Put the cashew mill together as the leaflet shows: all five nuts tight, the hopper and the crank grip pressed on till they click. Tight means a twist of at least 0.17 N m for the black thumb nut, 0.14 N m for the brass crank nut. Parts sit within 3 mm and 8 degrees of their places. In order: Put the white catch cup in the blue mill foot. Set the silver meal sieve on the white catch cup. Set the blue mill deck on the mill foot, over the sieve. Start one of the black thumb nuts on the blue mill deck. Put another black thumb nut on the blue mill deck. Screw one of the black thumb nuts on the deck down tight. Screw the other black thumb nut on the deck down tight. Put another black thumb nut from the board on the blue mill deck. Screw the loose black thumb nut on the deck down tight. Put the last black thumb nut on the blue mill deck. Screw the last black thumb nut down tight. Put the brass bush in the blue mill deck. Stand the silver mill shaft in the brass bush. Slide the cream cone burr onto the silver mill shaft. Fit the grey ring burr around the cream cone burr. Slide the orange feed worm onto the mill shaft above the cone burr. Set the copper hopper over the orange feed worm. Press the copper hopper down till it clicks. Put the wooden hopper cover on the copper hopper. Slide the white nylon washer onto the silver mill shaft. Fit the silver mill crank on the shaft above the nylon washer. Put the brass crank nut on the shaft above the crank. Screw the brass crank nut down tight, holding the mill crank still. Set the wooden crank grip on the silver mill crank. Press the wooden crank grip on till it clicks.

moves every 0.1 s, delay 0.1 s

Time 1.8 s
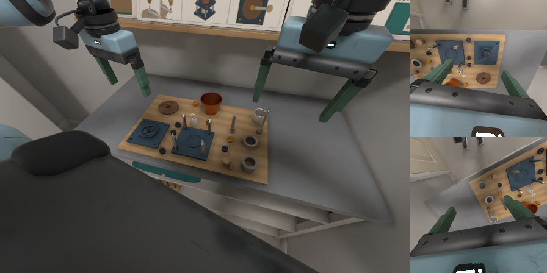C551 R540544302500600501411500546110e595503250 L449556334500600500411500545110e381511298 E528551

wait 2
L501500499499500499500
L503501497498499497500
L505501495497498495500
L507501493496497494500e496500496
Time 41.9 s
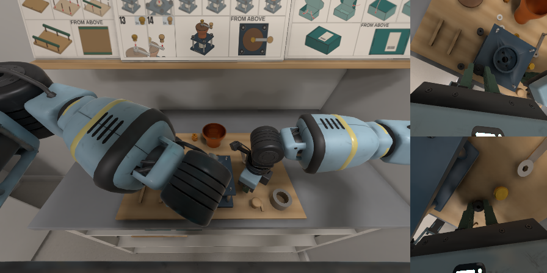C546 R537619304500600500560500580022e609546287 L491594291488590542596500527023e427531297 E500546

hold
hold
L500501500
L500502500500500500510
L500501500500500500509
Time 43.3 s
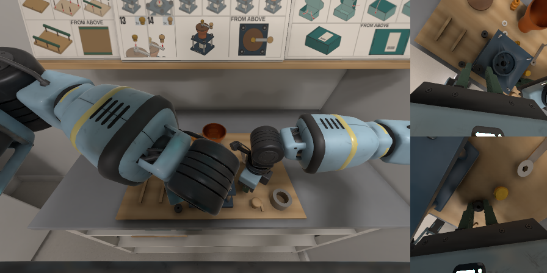C546 R537619304500600500560500580022e609545287 L491589291479591535586500550032e432523296 E500546

L501491499497458497500e509494499
L501494498496457496500e504503501
L502495498497457495500e499503501
R500498500e500496500 L502496498498457495500e496502501
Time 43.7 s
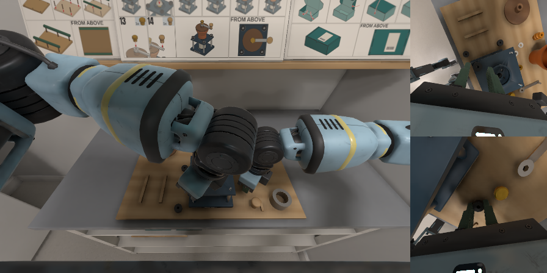C546 R537620304500600500560500580022e609546287 L492586291469594516547500588037e434522296 E500546

R499488501 L501498498499457495500e493502500
R497475504501499500500 L501500498500457495500
R493463508500498500500 L500503498501457495500
R487452514500498500500 L501502498502457495500e485499498
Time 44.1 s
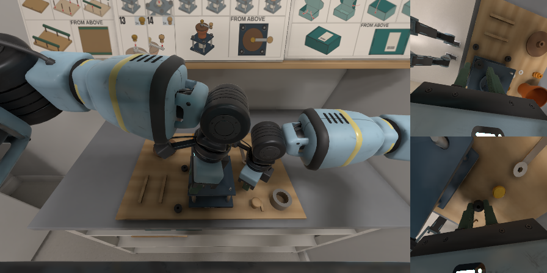C546 R536612305500600501559499581022e609540287 L492585289474596493476500597037e429523295 E500546

R479452517499497500500 L500503498502457496500
R472457519500496500500 L500504499503457496500
R469469519500496500500 L500506500503457496500
R471480518500496500500e470489512 L499505501504457497500e482495496
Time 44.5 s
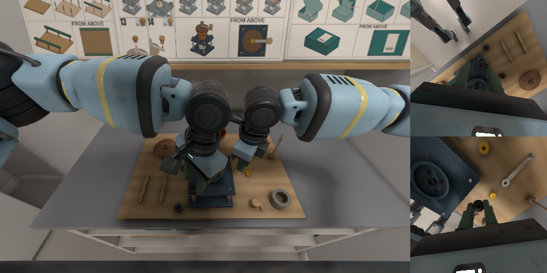C546 R526593313500600500555500584022e598532293 L493588289487598485422500562037e422524295 E500546

R479495513e478495509 L499505501505457498500e485492494
R488505508501499500500 L500505500505457499500e487492495
L500504501505457499500e489492495
R499502501500499500500 L499503501505457500500e492490495
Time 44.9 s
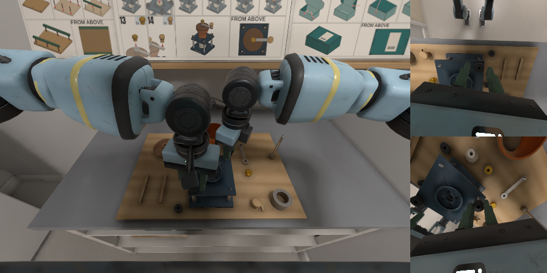C546 R518591317500600500552499585022e591530295 L493589289499599488400499502037e417519292 E500546

L498503502505456501500
L499502502504457502500e500485495
L499501502504459502500
L499500501503462503500
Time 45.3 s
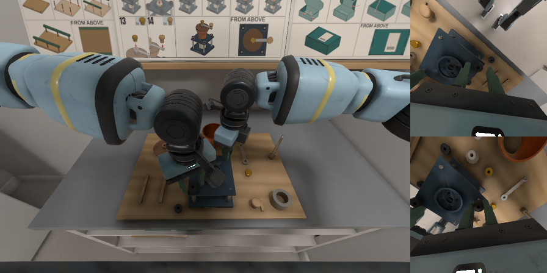C546 R518591317500600500552500586022e591531295 L492590289502600496419499441037e417513290 E500546

L500499502502471502500
L500500501501480501500
L500500501501490501500
L500500500
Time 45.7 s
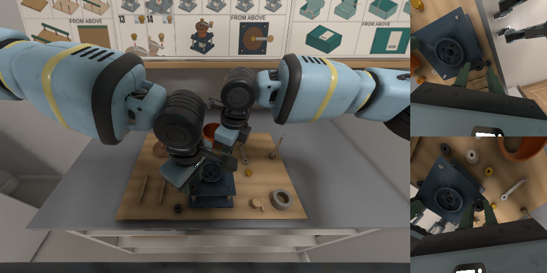C546 R518590317500600500552500586022e591530295 L492590290500600499446500416037e418511289 E500546

hold
L500500500500500500500
hold
L500501500
R500502501 L500506500
R500505501 L499512500
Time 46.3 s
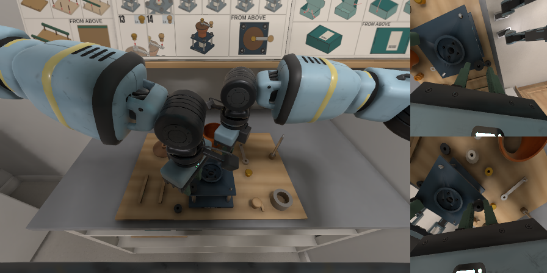C546 R518590317500600500552500586022e591531295 L492590290500600500448500414037e419511289 E500546

R500506500 L499513500
R500505500 L500510500500500500463
R500505500 L500506500
R500506500 L500502500
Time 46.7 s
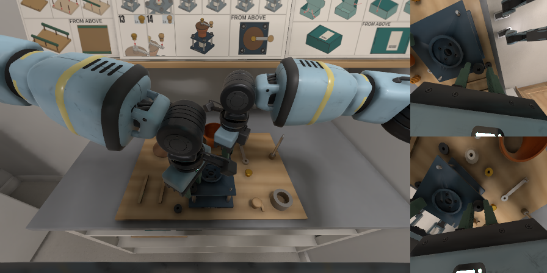C546 R518592317501600500552499586022e591531295 L491595290500600500448500414029e419513290 E500546

R500504500
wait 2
R500499500
R500495500
R500492500
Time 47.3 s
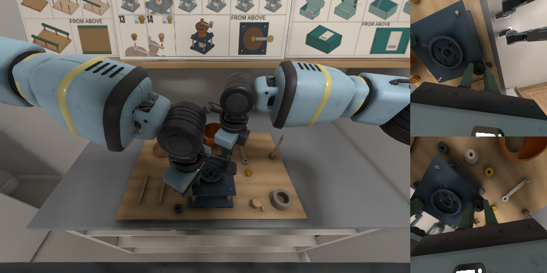C546 R518593317500600500552500586022e591532295 L491595290500600500448500414023e419513290 E500546

R500493500
R500496500
hold
hold
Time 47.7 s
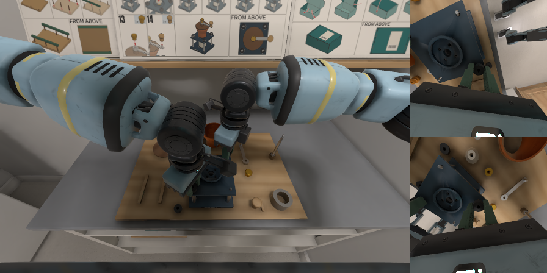C546 R518591317500600500552500586022e591531295 L491595290500600500448500414023e419513290 E500546

hold
R500502500
R501504499
R501504499
R500504500
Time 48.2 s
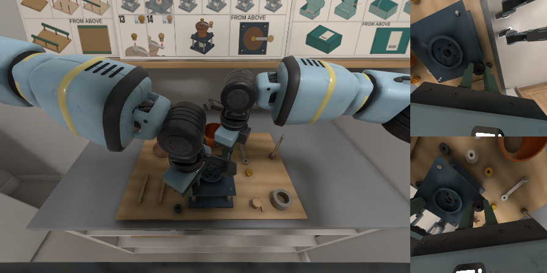C546 R518592317500600500552499586022e591532295 L491595290500600500448500414023e419513290 E500546

R500505500e501499499
R500506500
hold
R500503500
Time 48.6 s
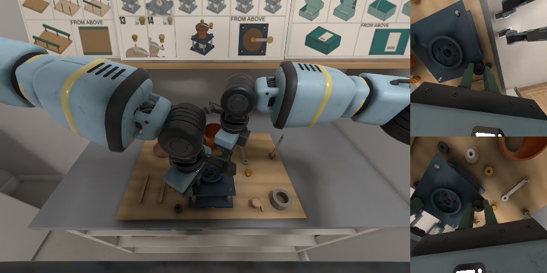C546 R518595318500600500552500586022e591533295 L491596290500600500448500414023e419514291 E500546

hold
hold
L500500500
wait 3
R500501500500524500506 L500501500500524500505
R500502500500548500500e499498500 L500501500500547500500
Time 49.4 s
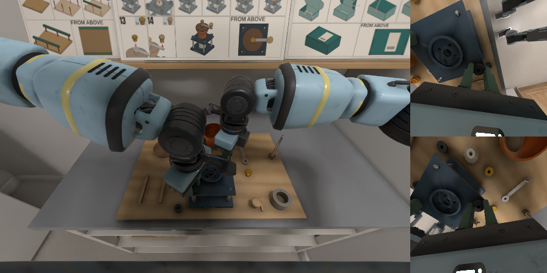C546 R518595318500600500555500583022e591533295 L491596290500600500445500417023e419514291 E500546

R500501500500556500500 L500501500500556500500
R500500500501556499500e498495500 L500501500500557500500e498508503
R501500500501557499500 L500501500500557500500
R501500500500557500500e500493499 L500501500500557500500
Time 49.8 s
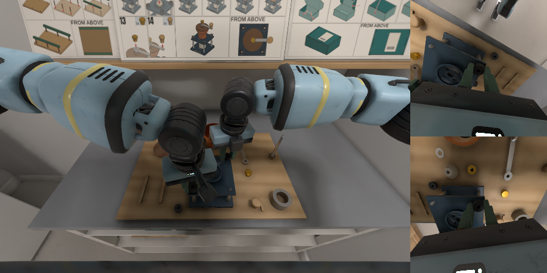C546 R518595317500600500599500515023e591532295 L492596291500600500401500485023e418518292 E500546

R501500501500557499500 L500501500500557500500
R501500501500557499500 L499501500501556500500e499506501
R501500501500557500500 L499501500501557500500
R501500501500558499500e500494499 L499501500500558501500
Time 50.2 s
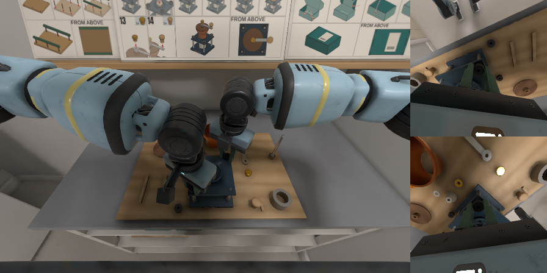C546 R517595318499600501569501427023e591530295 L492596291500600500431500573023e417522293 E500546

R501500500500560499500 L499501500500559501500
R502500500500560499500e499493499 L500501500500560500500e499506501
R502500500500559500500 L500501500500560500500
R502500500500559499500e498492499 L500501500501559500500
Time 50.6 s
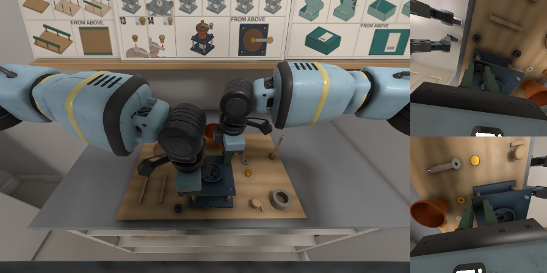C546 R518596318499600501486501401023e590528295 L492596290500600499514501599023e416525293 E500546

R502500500499560499500 L500501500501559500500
R502500500499560500500e498492499 L500501500500559500500e500505501
R502500500500560500500 L500501500500560501500
R502500499500559499510 L500501500501559500510
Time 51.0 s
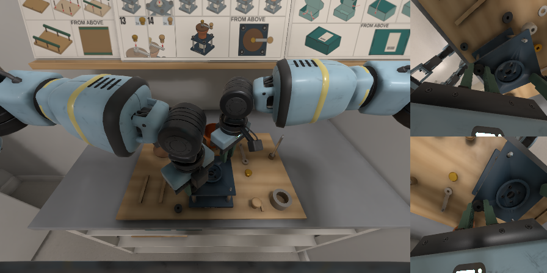C546 R518595318500600501420500440023e589525294 L492596290500600499580500561023e416527294 E500546

R502500499499528500509 L500501500500528500509
R501499499500480500500e501500500 L500501499500480500500e501495499
R500500499500450500500 L500500500500450500500
R499500499500441500500e501506501 L500500500500442500500
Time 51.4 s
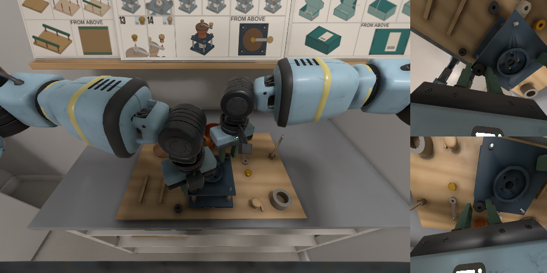C546 R518595318500600501419500441032e589525294 L491596290500600500581500559032e415528294 E500546

R500501500500440500500 L500500500500440500500
R500500501500440500500e500505501 L500499500500441500500e502493499
R500501500500441500500 L500500500499441500500
R500500500500441500500e501505501 L500500500499440500500e502491498
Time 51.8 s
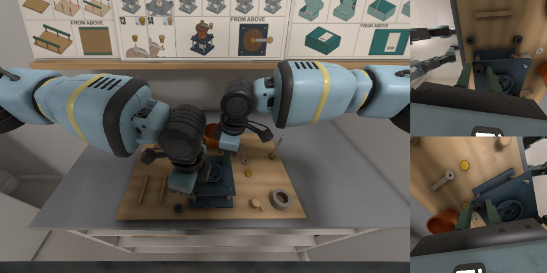C546 R518596318500600500485500401032e590527294 L491596290500600500516500599032e416526293 E500546

R500500500500440500500 L500500500500440500500
R500499500500440500500e502504500 L500500500500441500500
R500500500500442500500 L500500500500442500500
R500500500500443500500e500504501 L500499500500442500500e502492497
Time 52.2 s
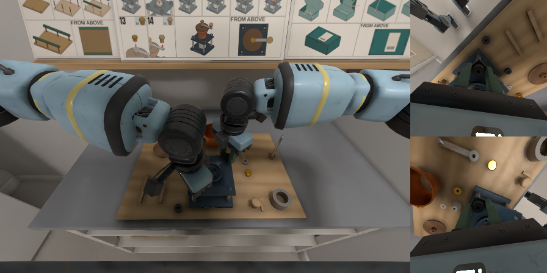C546 R518595318500600500575500434032e591530295 L491596291500600500425500566032e417522293 E500546

R500501500500443500500 L500500500499443500500
R500500500500443500500e501503500 L500500500499443500500e502492499
R500500500500443500500 L500500500500443500500
R500500500500443500500 L500500500500444500500
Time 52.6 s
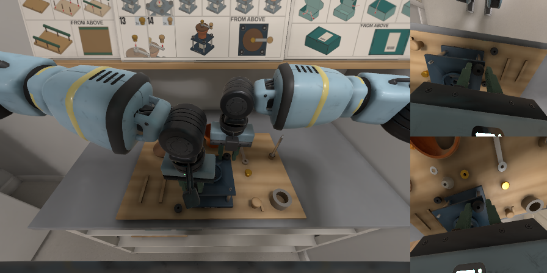C546 R518596318500600500600500503032e591531295 L491596291499600499400499497032e418520292 E500546

R500501500500444500500e502504500 L500501499500444499500e503491497
R500500500500444500500 L501500500500443500500
R500499500500457500487 L500499500500457500487
R500500500500500500500e500499500 L500500500500500500500
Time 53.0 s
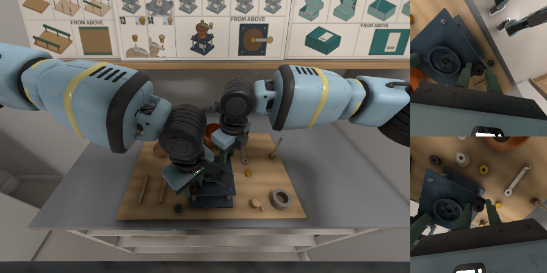C546 R518595318500600501561499579030e591534295 L492596290500600500439499421024e419515291 E500546

R500501500500539500500e500494499 L499500500500539500500e498505500
R500501500500555500500 L499500500500555500500
R501501501500558500500 L499500500500557500500
R501501501500557500500e501495499 L499500500500557500500e497508503
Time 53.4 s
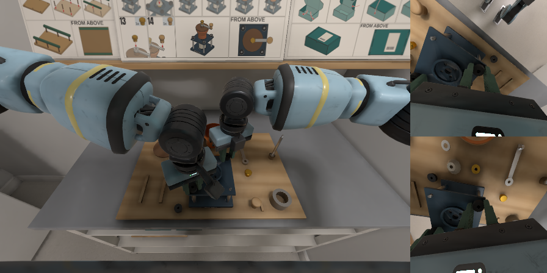C546 R518596318500600500595500532024e591532295 L492597290500600499405500468024e418517292 E500546

R501501501500557500500 L499500500501557500500
R501501501500557499500 L500500500501557500500
R501501501500557499500e499494499 L500500500500557500500e498506502
R501501501500559499500 L500500500500558500500
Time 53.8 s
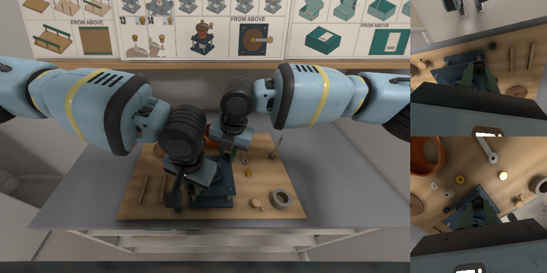C546 R518595317500600500586500450024e591531295 L492596290500600500414500551024e417521293 E500546

R502501501500560499500 L500500500500558501500
R502500500500560499500e499494499 L500500500500559501500e499506502
R502501500500560499500 L500500500500560500500
R502501500500560499500e498491499 L500500500500560500500
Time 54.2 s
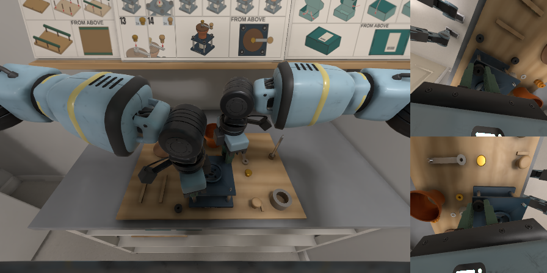C546 R518596318500600501505501400024e590528295 L492596290500600499496501600024e416525293 E500546

R502501500500560499500 L500500500501560500500e499506501
R502501500500560499500 L500500500501560500500
R502500499500560500500 L500500500500559500500e499503500
R502500499500560500500 L500500500500559500500
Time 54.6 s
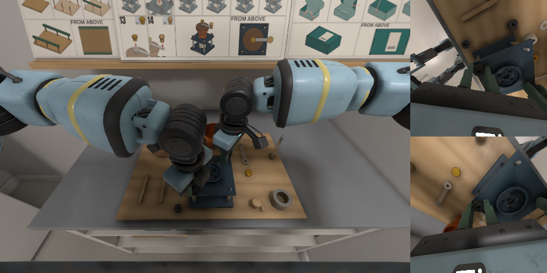C546 R518596318499600501425500434024e590525294 L492597290500600499575501566024e416528294 E500546

R502501499499557499510 L500500500501557500510
R502501499499521499508e498496500 L500500500501520500508
R500499500500474500500 L500500500500474500500e500497500
R499499500500448500500 L500500500499449500500
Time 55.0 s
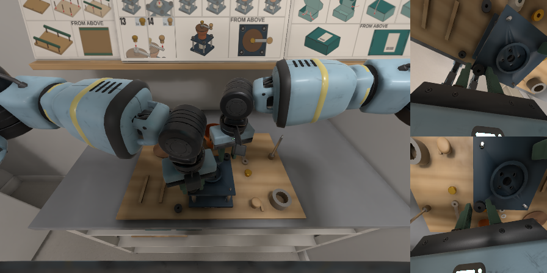C546 R518596318500600500406500466032e589523294 L492597290500600500594500534032e415529294 E500546

R500499500500442500500 L500499500500442500500e501493499
R500501500500441500500 L500501499500441500500
R500500500500441500500e501506501 L500500500500441500500e502493499
R500500500500440500500 L500500500500440500500
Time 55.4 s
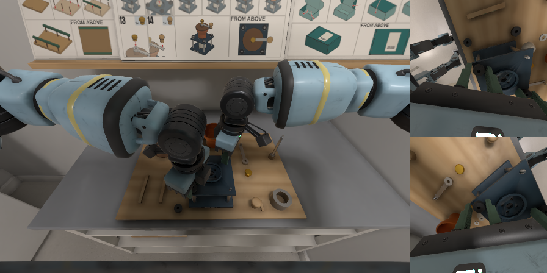C546 R518595317500600501476501403032e590527294 L491596290500600500524500597032e416526293 E500546

R500500500500440500500e501504500 L500500500499440500500e502492499
R500501500500441500500 L500500500499441500500
R500500500500441500500e499504501 L500499500500441500500
R500501500500442500500 L500501500500441500500e501491498
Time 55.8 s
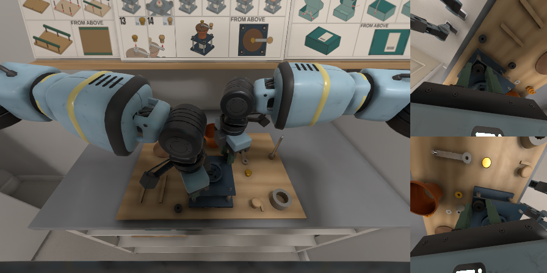C546 R518596318500600500551500414032e590529295 L491596290499600500449500586032e416524293 E500546

R500499500500442500500 L500500500500442500500
R500499500500443500500 L500500500500443500500
R500503499500443500500 L500502499499443499500e501495499
R500499501500444500500e502504501 L501499500500444499500
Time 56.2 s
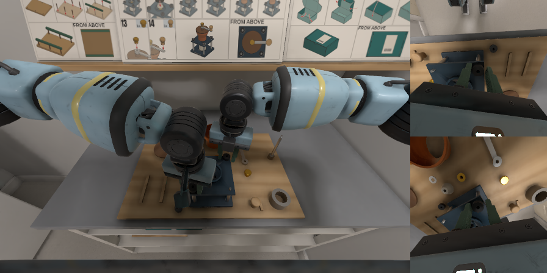C546 R518596318500600500600500494032e591532295 L492597291500600499400500505032e417520293 E500546

R501500500500443500500 L500499500500444500500
R500498500500443500500e500501500 L500498500500444500500
R500501500500443500500 L500500500499443500500e504489497
R499500501500453500500 L500500500500452500500
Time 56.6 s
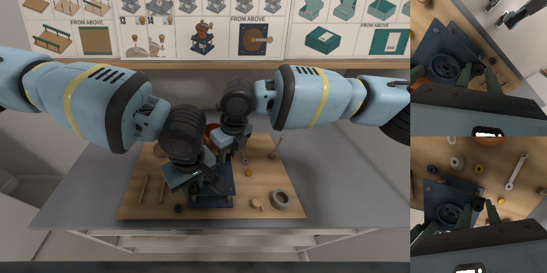C546 R518595317500600501570499572032e591533295 L492596290500600499430499429032e419515291 E500546

R500500500500474500500 L500500500500474500500
hold
L500500500500499500500
hold
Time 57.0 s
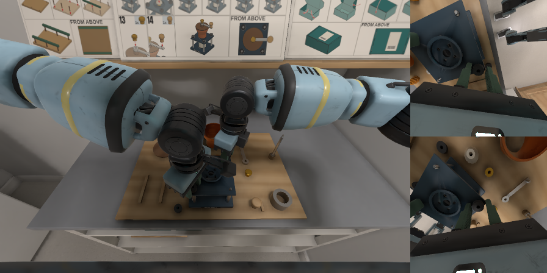C546 R518595317500600501552499586032e591533295 L492596290500600500449500414032e419514291 E500546

hold
R500501500500524500487e501496499 L500500500500524500487
R500501500500548500500 L500500500500548500500
R500500500500556500500 L499501501500556500500
R500500501500556500500e501495499 L500501501500556500500e497509503
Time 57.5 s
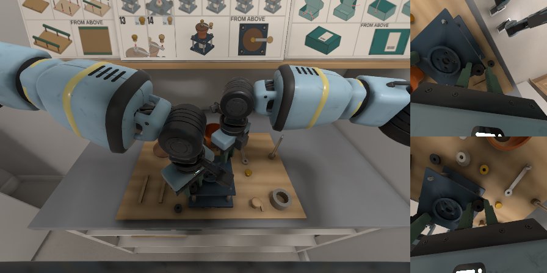C546 R518596317500600500578500563024e591533295 L492596290500600500422499437032e418516291 E500546

R500500501500557500500 L500500500500557500500
R501500501500557500500 L500500499501557500500
R501500501500557499500e499494499 L499500500500556500500e498506502
R501500501500557499500 L499500500500557501500
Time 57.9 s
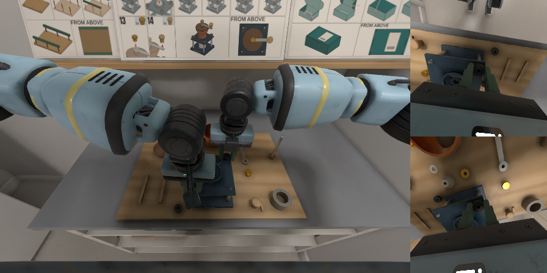C546 R518596317499600500599501483024e591532295 L492596290500600500401500517024e417521292 E500546

R501500501500557499500 L499500500500557501500
R502500500500559499500e499493499 L499500500500558500500e498507502
R501500500500559499500 L499500500501559500500
R501500500500560499500 L499500500501560500500e498506501
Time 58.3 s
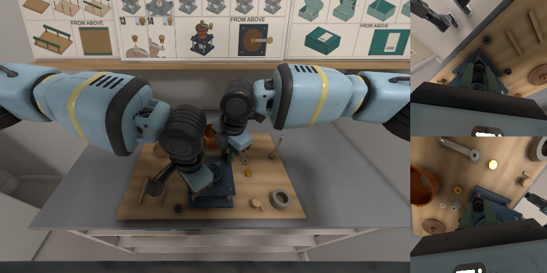C546 R518596318500600500541501409023e590529295 L492596290500600499459501591024e416524293 E500546

R501500500500560499500 L499500500501560501500
R501500500500559499500e498492499 L499500500501559501500e500504501
R501500500500558500500 L499500500500558501500
R501500500500558500500e498492499 L499500500500558500500e499504500
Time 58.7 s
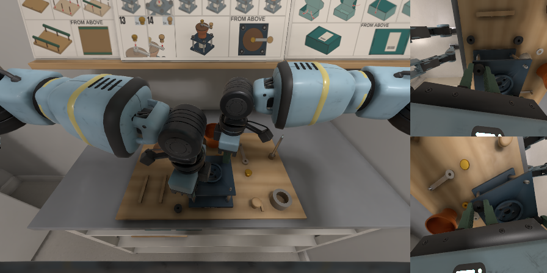C546 R518596318500600501455500411023e590526294 L492596290500600500545500589024e416527294 E500546

R501500500500557499500 L499500500501558500500
R501500500500557499500 L499500500501557500500
R501500500500536500510e499494499 L499500500500535500510
R501500500500491500509 L499500500500491500508e501495499
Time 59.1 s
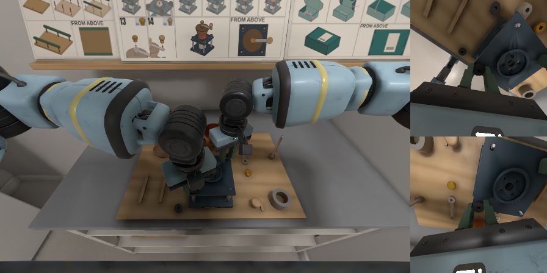C546 R518596318500600501404500473023e589524294 L492597290500600500596500528024e415530294 E500546

R501499500500456500500 L499500500500457500500
R500499500500445500500 L501499500500445500500
R500501499500443499500 L501501500500442500500
R500500500500442500500e500505501 L500500501500442500500e502492499
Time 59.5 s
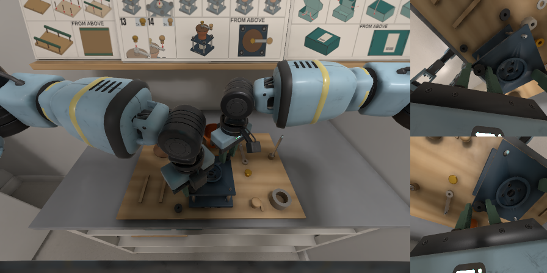C546 R518596318500600500436500423032e590527295 L491597290500600500563500577032e416528294 E500546

R500500500500440500500 L500500500500441500500
R500500500500440500500 L500499500500440500500
R500500500500441500500e500504501 L500500500499440500500e501494499
R500500500500441500500 L500500500499441500500
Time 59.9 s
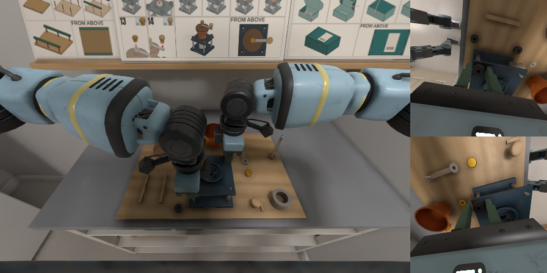C546 R518596318500600500509500400032e590529295 L491597291500600500491500600032e416526294 E500546

R500500500500441500500 L500500500500442500500e502493499
R500500500500442500500e502504500 L500500500500442500500
R500500500500443500500 L500500500500442500500
R500499500500443500500e500502500 L500499500500443500500
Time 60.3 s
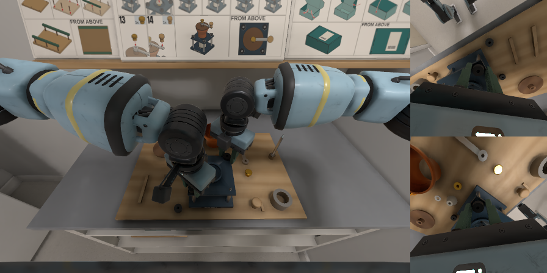C546 R518596317500600500583500444032e591530295 L491596290499600500417500556032e417522293 E500546

R500501500500443500500 L500501499500443499500
R500500500500444500500 L500500500500444499500e502491498
R500501500500444500500e501503500 L500500500499444500500
R500500500500443501500 L500499500500444500500
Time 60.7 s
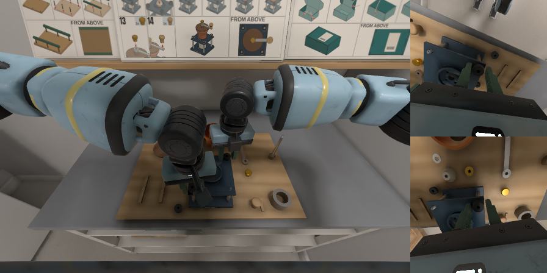C546 R518596318500600500593499536032e591533295 L491597290500600500407500464032e418518292 E500546

R500500500500446500487 L500500500500446500487
R500500500500482500500e501501500 L500500500500482500500
R500500500500527500500 L500500500500527500500e499501500
R500500500500551500500 L500500500500551500500
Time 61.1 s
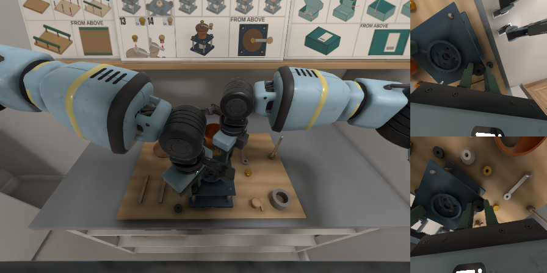C546 R518596318500600500563500578024e591534295 L491597290499600500437499422024e419516292 E500546

R500500501500557500500e498495500 L500500500500556500500
R501500501500557500500 L500500500500557500500
R501500501500556500500 L500500500500557500500e496508502
R501500501500557499500e500493499 L500500500500557500500
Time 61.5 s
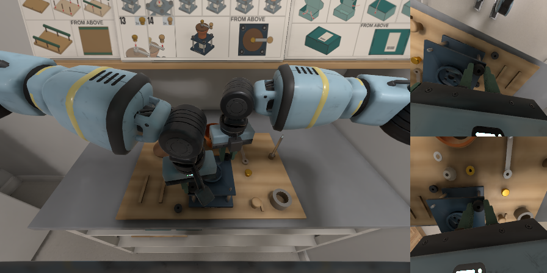C546 R518596317500600500600500498024e591532295 L492597290500600500400500502024e418520292 E500546

R501500501500557499500 L499500500500556500500
R501500501500558499500 L499500500500557500500
R502500501500558499500e499494499 L499500500500558500500e498507502
R502500500500559499500 L499500500500559500500
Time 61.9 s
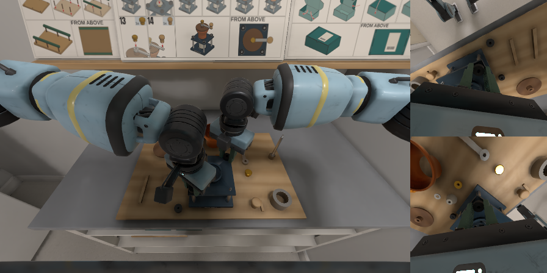C546 R518596317500600500571500430023e591531295 L492597290500600500429500570024e417523293 E500546

R502500500500560499500 L499500500501559500500e498506501
R501500500500560499500e499493499 L499500500501559500500
R501500500500559499500 L499500500501559500500
R501500500500559499500e498493499 L499500500501559501500
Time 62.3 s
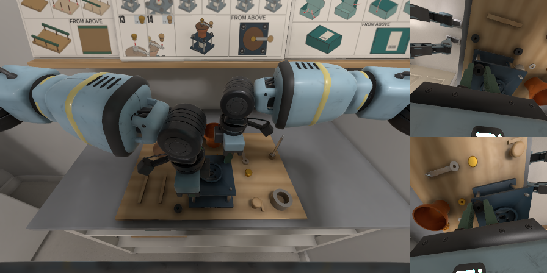C546 R518596317500600500479500402023e590527294 L492596290500600500520500598024e416526293 E500546

R501500500500558499500 L499500500500558501500
R501500500500557500500e498492499 L499500500500558500500e499503500
R501500500500557500500 L499500500500557500500
R501500500500543499510 L499500500501543500510
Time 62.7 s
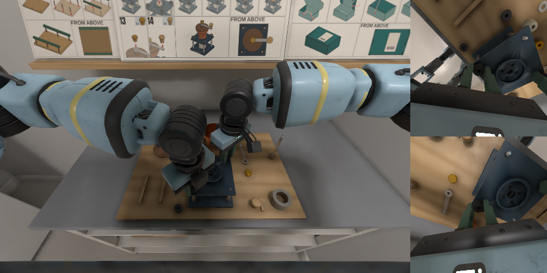C546 R518596318500600500418500443023e589525294 L492597290500600499582500557024e416528294 E500546

R501500500500501499509e499498500 L499500500501500500507
R500500500500461500500e500503500 L500500500500461500500e501496500
R500500499500445500500 L500500500499446500500
R500499500500443500500e501506500 L501499500500443500500e502494500
